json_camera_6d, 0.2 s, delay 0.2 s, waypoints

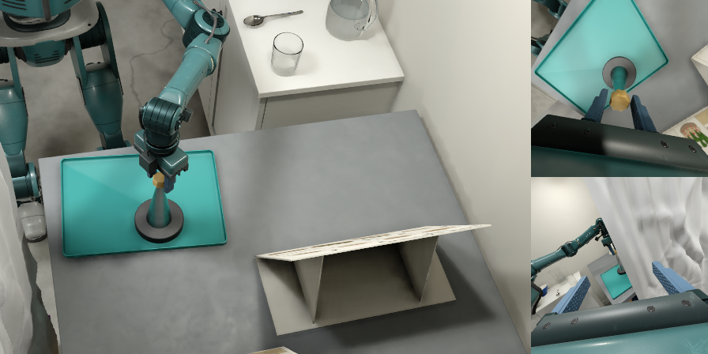R -709 -141 1498, 95 31 2, -27 87 -42, 110. L -218 5 1611, -13 56 82, 72 62 -32, 41. Base. Camera 1530, 13 -56 -82
{"right": {"position": [-0.709, -0.141, 1.498], "rotation": [0.149, -0.392, -0.908, -0.270, 0.867, -0.419], "gripper": 0.110}, "left": {"position": [-0.218, 0.005, 1.611], "rotation": [0.685, -0.546, 0.482, 0.717, 0.621, -0.316], "gripper": 0.041}, "base": [0.000, 0.000, 0.000]}

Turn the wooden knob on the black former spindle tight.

{"right": {"position": [-0.709, -0.141, 1.498], "rotation": [0.149, -0.392, -0.908, -0.270, 0.867, -0.419], "gripper": 0.110}, "left": {"position": [-0.219, 0.005, 1.611], "rotation": [0.699, -0.534, 0.475, 0.704, 0.633, -0.324], "gripper": 0.020}, "base": [0.000, 0.000, 0.000]}
